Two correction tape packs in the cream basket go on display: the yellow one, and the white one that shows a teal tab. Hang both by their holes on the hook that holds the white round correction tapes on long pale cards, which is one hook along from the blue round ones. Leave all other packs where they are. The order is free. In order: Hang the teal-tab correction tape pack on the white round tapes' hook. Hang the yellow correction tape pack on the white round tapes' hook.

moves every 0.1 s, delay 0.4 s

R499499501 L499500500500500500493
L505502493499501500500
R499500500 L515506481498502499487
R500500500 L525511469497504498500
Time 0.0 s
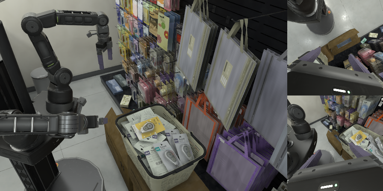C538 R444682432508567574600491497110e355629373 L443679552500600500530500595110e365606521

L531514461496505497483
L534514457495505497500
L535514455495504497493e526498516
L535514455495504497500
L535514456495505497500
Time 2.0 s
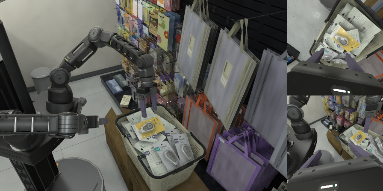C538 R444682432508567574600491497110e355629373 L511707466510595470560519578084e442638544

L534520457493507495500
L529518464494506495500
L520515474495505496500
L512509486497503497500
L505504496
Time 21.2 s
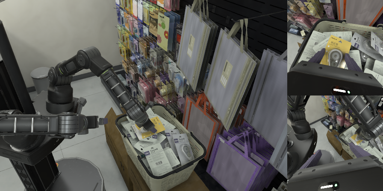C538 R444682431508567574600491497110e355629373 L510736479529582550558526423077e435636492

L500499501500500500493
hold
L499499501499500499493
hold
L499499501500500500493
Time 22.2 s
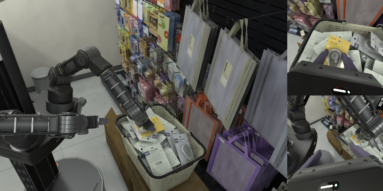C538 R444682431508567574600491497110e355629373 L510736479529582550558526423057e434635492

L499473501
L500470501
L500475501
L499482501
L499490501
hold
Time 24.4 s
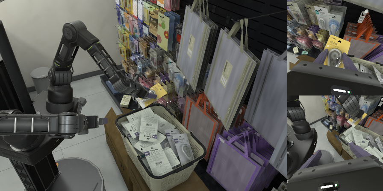C538 R444682432508567574600491497110e355629373 L513707523563555555561509421057e415612518

L508502555506503480500
L510503555506504479500
L512504552505504479500e548541491
L511503540505503482500e543543486
L508501525504502487500e531536486
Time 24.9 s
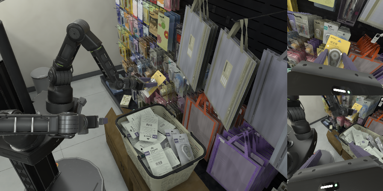C538 R444682432508567574600491497110e355629373 L516708553580525554557495418057e425618521

L504499512502501493500e516521491
hold
L499499501
hold
hold
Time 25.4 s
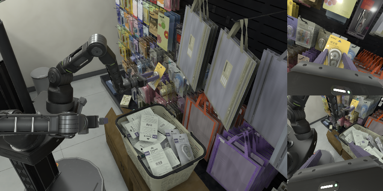C538 R444682432508567574600491497110e355629373 L521710574586495550549486414057e443635516

hold
hold
hold
L499499499
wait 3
L500494500
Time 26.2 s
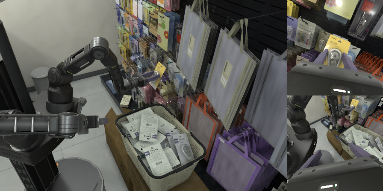C538 R444682432508567574600491497110e355629373 L522710575586494550549485414057e443635516

L501488501e494494494
L504484503e493494488
L507483503e494495487
L508488503e497499489
L507494504e500503491
L506499504e503507492
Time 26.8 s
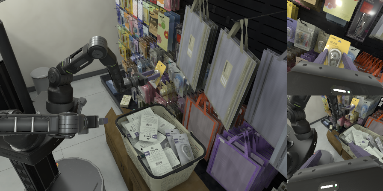C538 R444682432508567574600491497110e355629373 L523706575586494550549485414057e441633513

L505502503e505508492
L504504503e506510491
L504504503e506512492
L506504504502499497500e510518492
L507505505503499495500e514525492
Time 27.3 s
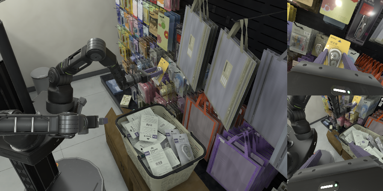C538 R444682432508567574600491497110e355629373 L527703576586494550549485414057e441635508

L508506505503500494500e515529492
L507506505503500493500e514530493
L508504505504500491500e515537492
L509502506506500489500e515543492
L510502506507500488500e514548495
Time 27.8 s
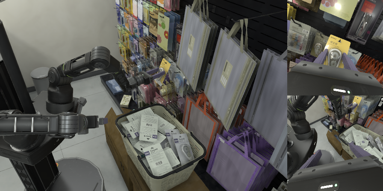C538 R444682432508567574600491497110e355629373 L531706579585487550549486414057e447646504

L510502506506500488500e511548497
L510501506506500488500e508547499
L509501506506500489500e506542504
L505501503504500493500e503526504
L501500501
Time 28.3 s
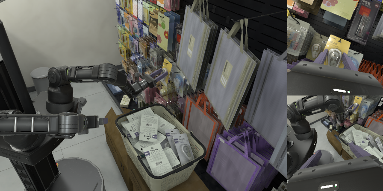C538 R444682432508567574600491497110e355629373 L537708582580463547545485412057e454669501

hold
hold
hold
L499499501500500500520
hold
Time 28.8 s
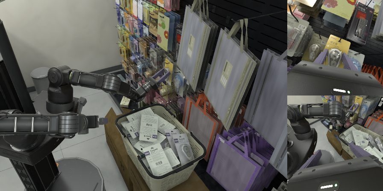C538 R444682432508567574600491497110e355629373 L540709583576454545544486411057e456680502

hold
L499499500
hold
hold
L497499499500500499504
L488500494e495505485
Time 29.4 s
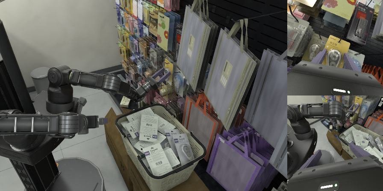C538 R444682432508567574600491497110e355629373 L540709583576454545544486411075e456680502

L477500489499500500504e489509470
L469499484499500502500e484508461
L468499484498500503504e480506459
L477499489496500507500e480500464
L486499494493500512504e480487469
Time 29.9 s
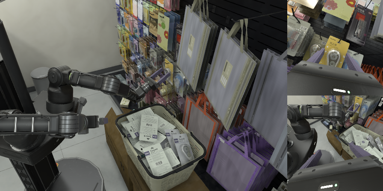C538 R444682432508567574600491497110e355629373 L535709581577454545544485411085e454682495

L490500496491499514500e483475477
L491499497491499514500
L492498497491499514500
L492498497491500515500
L492497497491500515500
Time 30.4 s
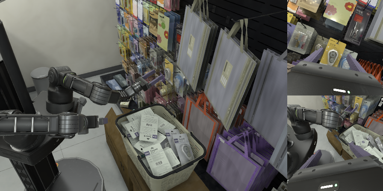C538 R444682432508567574600491497110e355629373 L524709575583473549546484413093e443678477

L492498497492500514500
L493499498493500512500
L495499499495500508500
L497499500498500504500
hold
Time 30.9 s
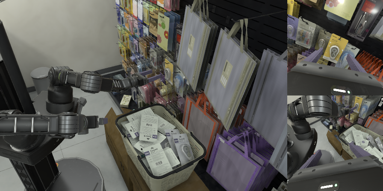C538 R444682432508567574600491497110e355629373 L520708573586504551551483416093e435655475

hold
hold
hold
hold
hold
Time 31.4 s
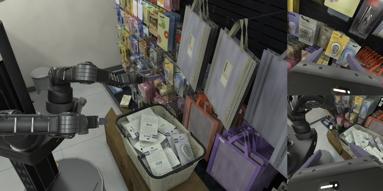C538 R444682432508567574600491497110e355629373 L519708572585513551552484416093e433648476

hold
hold
hold
hold
hold
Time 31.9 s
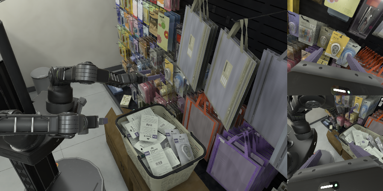C538 R444682432508567574600491497110e355629373 L519708572585513551552484416093e433648476

hold
hold
hold
hold
hold
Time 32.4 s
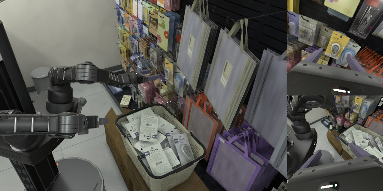C538 R444682432508567574600491497110e355629373 L519708572585513551552484416093e433648476

done
